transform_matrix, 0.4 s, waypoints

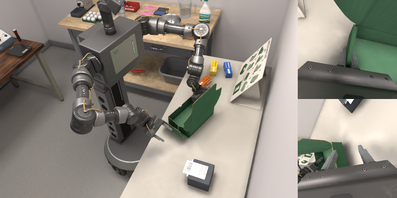R 550 -201 128, 55 36 -76, -14 -85 -50, 65. L 595 171 26, 47 -4 -88, -13 -99 -2, 9. Base. Camera 1085 -848 1292, -48 50 -72, 79 61 -11
right matrix: 0.827 -0.139 0.545 0.550 -0.378 -0.855 0.356 -0.201 0.417 -0.500 -0.759 0.128; gripper: 0.065
left matrix: 0.871 -0.125 0.475 0.595 -0.120 -0.992 -0.042 0.171 0.476 -0.021 -0.879 0.026; gripper: 0.009
base: 0.000 0.000 0.000

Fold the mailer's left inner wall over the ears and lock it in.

right matrix: 0.832 -0.104 0.545 0.551 -0.351 -0.859 0.373 -0.203 0.429 -0.502 -0.751 0.083
left matrix: 0.858 -0.124 0.499 0.597 -0.126 -0.992 -0.030 0.172 0.498 -0.037 -0.866 0.017; gripper: 0.008
